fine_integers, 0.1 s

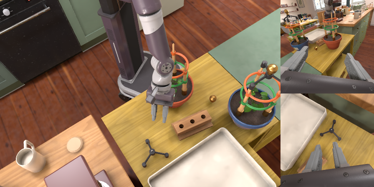R 401 -571 982, 12 -48 -87, -97 -23 -1, 29. L 326 62 1042, 17 -97 -19, -94 -11 -32, 94. Base. Camera 623 -911 1876, -33 39 -86, 88 46 -12
40054,-57127,98213,21720,-17246,5808,2948,32558,6178,104247,13110,-15397,14462,9400,0,0,0

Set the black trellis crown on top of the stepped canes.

39691,-60531,94083,22248,-16590,6090,2948,32564,6168,104240,13093,-15398,14473,9400,-26,-7,0
